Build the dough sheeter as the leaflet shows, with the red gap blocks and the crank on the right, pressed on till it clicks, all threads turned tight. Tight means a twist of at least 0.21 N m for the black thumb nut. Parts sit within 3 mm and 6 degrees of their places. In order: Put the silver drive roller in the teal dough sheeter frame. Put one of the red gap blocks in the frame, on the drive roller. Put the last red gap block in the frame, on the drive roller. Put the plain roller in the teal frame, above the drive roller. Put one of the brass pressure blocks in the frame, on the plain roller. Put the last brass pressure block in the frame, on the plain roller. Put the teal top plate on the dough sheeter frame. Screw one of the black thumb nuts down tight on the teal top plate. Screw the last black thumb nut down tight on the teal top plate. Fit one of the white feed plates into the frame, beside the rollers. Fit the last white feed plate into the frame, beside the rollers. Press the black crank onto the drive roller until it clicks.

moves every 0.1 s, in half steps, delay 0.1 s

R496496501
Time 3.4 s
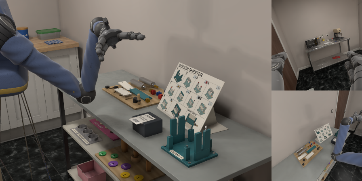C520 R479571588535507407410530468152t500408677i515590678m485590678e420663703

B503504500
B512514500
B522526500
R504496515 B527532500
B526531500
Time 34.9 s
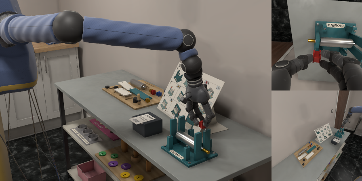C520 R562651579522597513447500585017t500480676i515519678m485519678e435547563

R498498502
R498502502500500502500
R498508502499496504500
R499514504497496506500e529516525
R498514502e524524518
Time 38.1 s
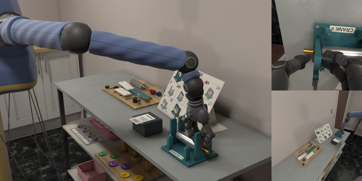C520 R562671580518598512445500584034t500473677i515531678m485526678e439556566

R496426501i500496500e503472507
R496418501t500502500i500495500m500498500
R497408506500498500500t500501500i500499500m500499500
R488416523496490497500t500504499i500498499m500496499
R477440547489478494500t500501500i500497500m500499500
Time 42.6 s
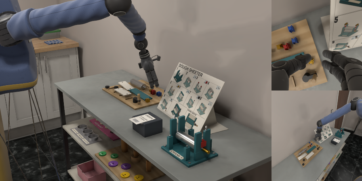C520 R518665743525596513523507403027t500474676i515524678m485524678e476532640

R489518583494462499500
R493516584494462499500
R495520582494464499500
R495522582494464499500
R495524572496468499500
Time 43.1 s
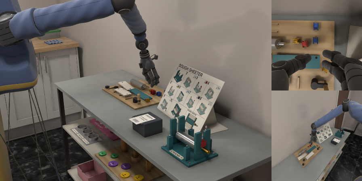C520 R516671766520597515555502416027t500474676i515524678m485524678e479535662

R497522556496476499500
R499516530498488500500
R498506512500496500500
hold
hold
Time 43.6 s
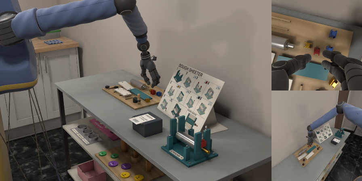C520 R516676776517597515567500426027t500474676i515524678m485524678e479538670

hold
R501516506500500498500
R507534509
R507540509
R507534507502500498500e504526513
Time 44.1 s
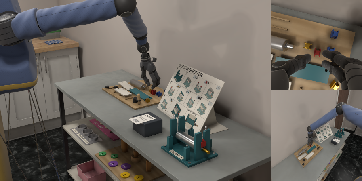C520 R517680777518597516567500426027t500474676i515524678m485524678e480542673

R503530505
R503524505
R499514504
hold
Rt500503501i500496500m500496500
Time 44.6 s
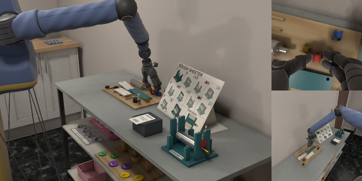C520 R519687778519597517567500426027t500475676i515524678m485524678e480545674

hold
Rt500503501i500496500m500496500
Rt500503501i500496500m500496500
Rt500498501i500501500m500496500
Rt500501500i500499500m500499500
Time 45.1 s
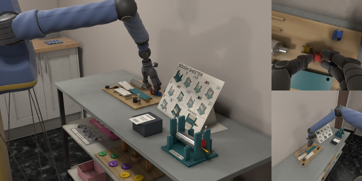C520 R519687778519597517567500426018t500480676i515521678m485520678e480545674

Rt500504498i500496498m500497498
Rt500507497i500493498m500495498
Rm500494498
hold
Rt500506498
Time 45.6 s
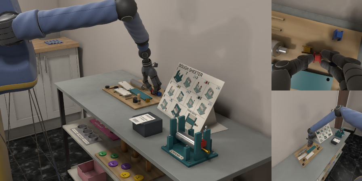C520 R519687778519597517567500426017t500481675i515520678m485520678e480545674

hold
hold
R496480499
R497460495500504502500
R496442475502516502500
R493436452504528503500
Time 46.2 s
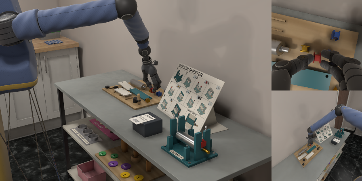C520 R518680776519597516563501422017t500481675i515520678m485520678e480541671

R491442438503534505500
R492452434503536505500
R494462436506538503500
R494466436506538503500
R494468436506536503500
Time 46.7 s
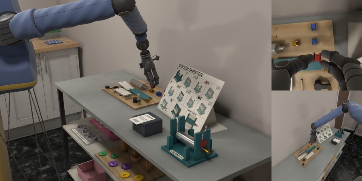C520 R517669758521597515534507406017t500481675i515520678m485520678e478536651

R493468438506536501500e489488442
R496470437504538499500
R496470437506538499500
R498472437506538499500
R498476435506536499500
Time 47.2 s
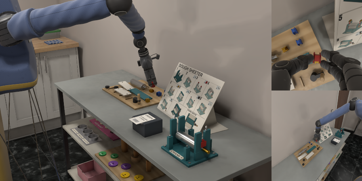C520 R517661741527596513500513401017t500481675i515520678m485520678e474533634

R498476435506536499500
R498476435508536499500
R500476437508536501500e479498438
R502476438508538501500e478494444
R500476437508538503500
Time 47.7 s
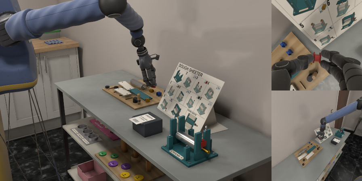C520 R517655723531595511467521408017t500481675i515520678m485520678e469532617

R500478437508536503500
R503478438508536503500
R504480436508538503500
R504480436508538503500
R503480438506536501500e475502452
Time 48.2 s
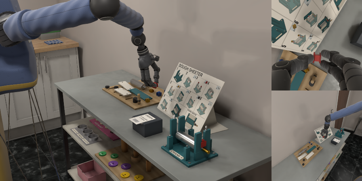C520 R518650705531595508437526427017t500481675i515520678m485520678e462533602

R505480438506536501500e475502454
R505482438508536501500e473504453
R507482438508536501500
R508482436508538501500
R508484436508538501500
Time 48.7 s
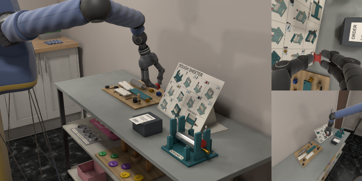C520 R521646688532595504416530454017t500481675i515520678m485520678e454534589

R507484438508536501500
R509484439508536501500
R509484439508536499500e472508461
R512486437508538499500
R512486437508538501500
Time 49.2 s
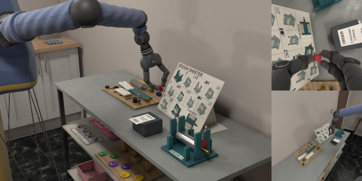C520 R524643669532595501406532492017t500481675i515520678m485520678e446536577

R511488439508536503500
R513488439505536505500
R513490439505536509500e488504486
R515490444504536511500e493498493
R515490444504536513500
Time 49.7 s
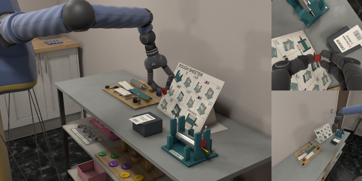C520 R528641654526597498406526522017t500481675i515520678m485520678e442538572

R516490446504534513500
R516494446502534514500
R516496446500534516500e513488518
R516496446500534516500e516472527
R518496448498534516500e520478529
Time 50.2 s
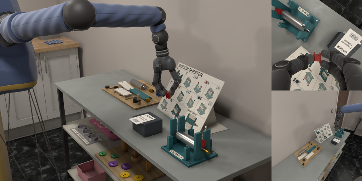C520 R532640638511599495415512551017t500481675i515520678m485520678e443535574

R516500448495534517500e525486534
R518504448495534517500e531480545
R520506448493534517500e536484552
R520510450493532517500e542498555
R517524452491530519500e549512562
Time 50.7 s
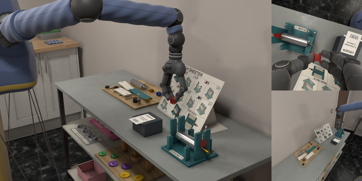C520 R538643624491599491434501575017t500481675i515520678m485520678e450531585

R517534454491528519500e554516571
R511538467492522513500e545518560
R505534483495512507500e530522539
R499520494496504501500
hold
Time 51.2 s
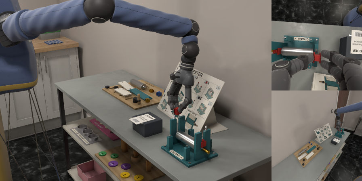C520 R541652616479597488447499585017t500481675i515520678m485520678e459534595

hold
hold
hold
R500502502500498502500
R500508502499496504500
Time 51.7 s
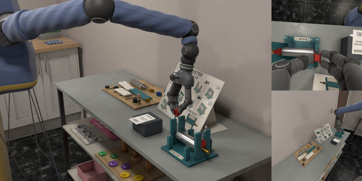C520 R541652616479597488447499585017t500481675i515520678m485520678e459534596

R500512502499496504500
R498512502
R496516499
R494524499
R496534501
